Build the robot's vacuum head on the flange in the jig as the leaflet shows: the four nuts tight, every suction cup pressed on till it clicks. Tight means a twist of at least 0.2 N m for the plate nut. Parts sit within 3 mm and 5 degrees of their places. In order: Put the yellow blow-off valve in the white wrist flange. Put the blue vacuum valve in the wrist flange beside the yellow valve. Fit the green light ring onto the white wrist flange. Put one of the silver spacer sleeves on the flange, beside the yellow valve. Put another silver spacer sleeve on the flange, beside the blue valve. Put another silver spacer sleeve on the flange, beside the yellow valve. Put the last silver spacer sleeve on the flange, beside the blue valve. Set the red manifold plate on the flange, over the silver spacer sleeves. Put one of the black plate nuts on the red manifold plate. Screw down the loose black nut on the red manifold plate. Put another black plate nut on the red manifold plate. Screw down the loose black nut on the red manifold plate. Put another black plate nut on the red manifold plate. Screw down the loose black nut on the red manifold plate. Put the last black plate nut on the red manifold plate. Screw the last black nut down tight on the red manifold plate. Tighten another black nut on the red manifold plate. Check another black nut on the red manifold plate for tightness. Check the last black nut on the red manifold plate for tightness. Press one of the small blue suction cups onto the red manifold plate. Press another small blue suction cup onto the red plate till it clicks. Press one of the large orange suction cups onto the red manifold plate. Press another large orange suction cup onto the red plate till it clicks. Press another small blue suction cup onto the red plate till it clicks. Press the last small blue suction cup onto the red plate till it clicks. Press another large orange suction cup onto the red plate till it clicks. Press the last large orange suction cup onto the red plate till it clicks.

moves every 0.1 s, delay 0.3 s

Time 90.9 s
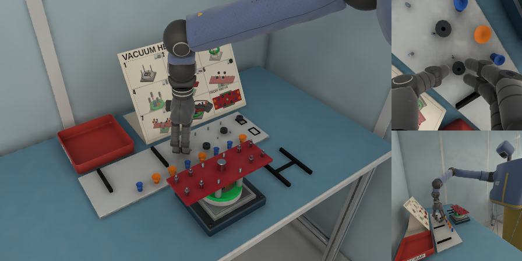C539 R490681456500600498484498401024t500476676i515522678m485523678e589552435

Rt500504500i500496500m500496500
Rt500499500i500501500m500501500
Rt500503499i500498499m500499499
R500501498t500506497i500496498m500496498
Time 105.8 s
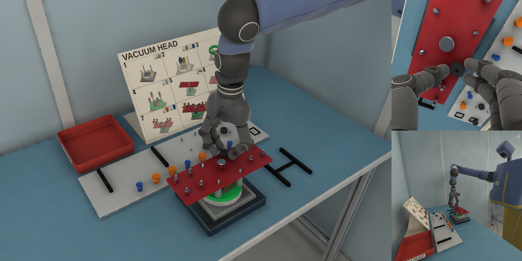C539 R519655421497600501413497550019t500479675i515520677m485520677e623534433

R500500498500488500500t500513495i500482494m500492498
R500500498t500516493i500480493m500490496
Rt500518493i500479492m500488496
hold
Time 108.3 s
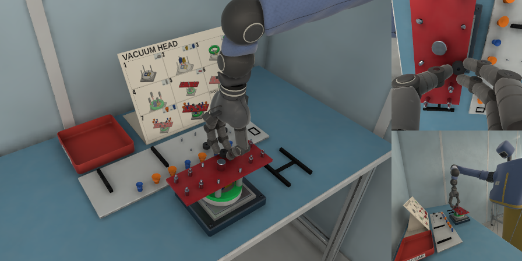C539 R519654421497600504435495576012t500481675i515521678m485511675e623535433

R500499498500467501500i500499500e504496498
R502499498500480500500
R501499498500492500500
R500499497
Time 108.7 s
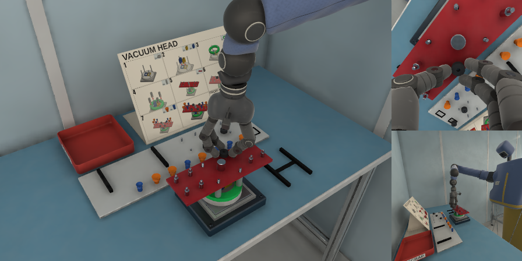C539 R519654421495600501403495522017t500479675i515523678m485515675e624533432

hold
Rt500497502m500505503
Rt500500502m500501503
Rt500501502m500500502
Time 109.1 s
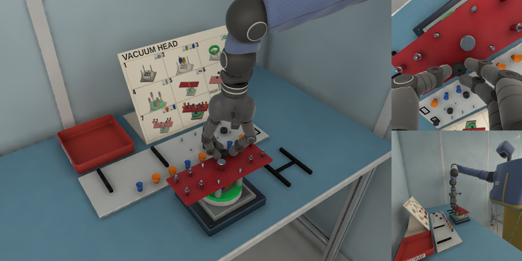C539 R519654421494600500400494504016t500480674i515522678m485515675e625532432

R499499498500500499500t500504501m500501501
Rt500505500m500501500
Rt500502500
Rt500509496i500493498m500491497
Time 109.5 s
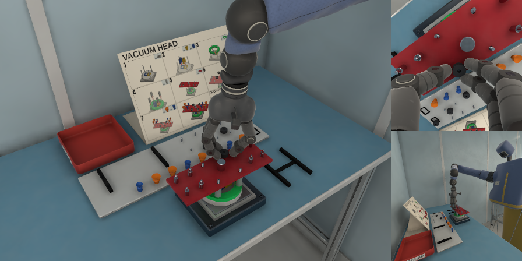C539 R519654421494600500400494504018t500480677i515522678m485518678e625532432

Rt500517492i500486495m500483494
Rt500519491i500484494m500481493
Rt500515493i500489496m500486494
Rt500517492i500488496m500485494
Rt500519491i500486495m500483493
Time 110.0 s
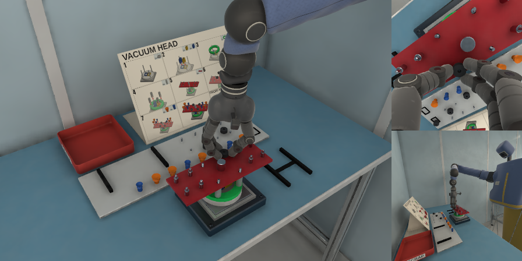C539 R519655421495600500400495503013t500483676i515520677m485517678e624531432

Rt500521490i500484494m500482492
R500498498500509500500
R500498497500522500500
R499498497500531500500
R499498497500534500500e499506502
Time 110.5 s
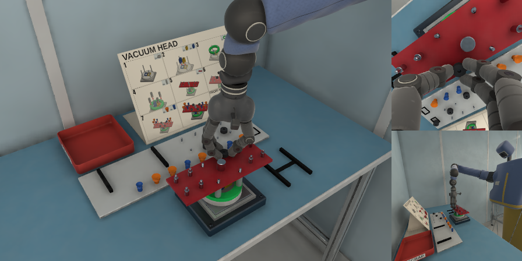C539 R519655421495600500400495505011t500484676i515519677m485516678e624531432

R498498497500534500500
R498498497501534500500m500485494
R498498498501534500500e497505502
R498498498500533500500
